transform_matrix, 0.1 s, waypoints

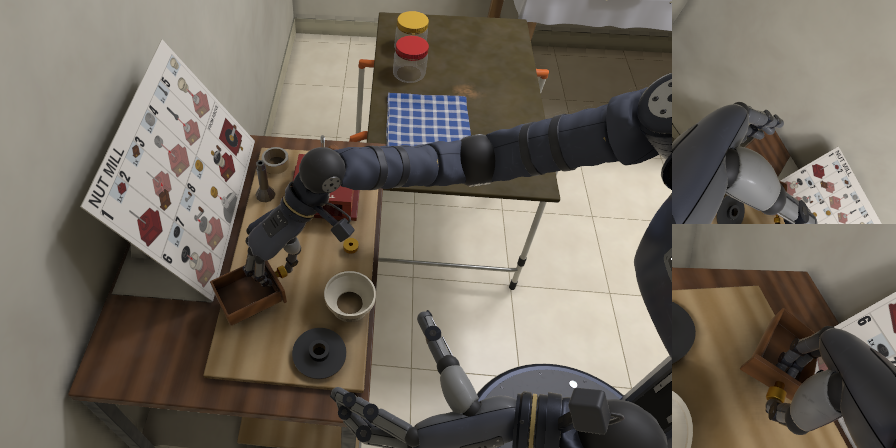R 671 -205 66, 0 0 -100, 91 42 0, 27, tips 15 26 124, 24 68 125, 6 68 125, -10 42 56, -22 41 51. L 535 100 362, 54 -84 -9, -79 -54 29, 96, tips 15 12 123, 21 -106 124, 4 -106 125, -13 -107 122, -28 -104 102. Base. Camera 598 330 900, -4 -60 -80, -100 7 -1
right matrix: -0.418 0.908 0.002 0.671 0.908 0.418 0.005 -0.205 0.003 0.004 -1.000 0.066; gripper: 0.027; thumb: 0.015 0.026 0.124; index: 0.024 0.068 0.125; middle: 0.006 0.068 0.125; ring: -0.010 0.042 0.056; little: -0.022 0.041 0.051
left matrix: 0.287 -0.792 0.539 0.535 0.085 -0.539 -0.838 0.100 0.954 0.286 -0.087 0.362; gripper: 0.096; thumb: 0.015 0.012 0.123; index: 0.021 -0.106 0.124; middle: 0.004 -0.106 0.125; ring: -0.013 -0.107 0.122; little: -0.028 -0.104 0.102
base: 0.000 0.000 0.000

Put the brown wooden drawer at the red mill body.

right matrix: -0.262 0.965 0.002 0.667 0.965 0.262 0.004 -0.208 0.004 0.004 -1.000 0.068; gripper: 0.012; thumb: 0.016 0.042 0.120; index: 0.023 0.059 0.123; middle: 0.006 0.059 0.122; ring: -0.011 0.042 0.056; little: -0.021 0.041 0.053
left matrix: 0.286 -0.792 0.539 0.534 0.085 -0.539 -0.838 0.100 0.954 0.286 -0.087 0.362
